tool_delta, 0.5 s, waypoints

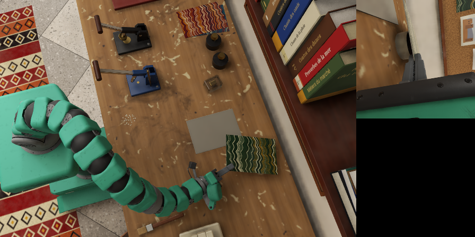R 202 1233 175, 84 18 52, 15 -98 9, 1. Camera 1300, 0 96 29, 100 0 0

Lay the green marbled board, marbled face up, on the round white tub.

R500494501500499500570
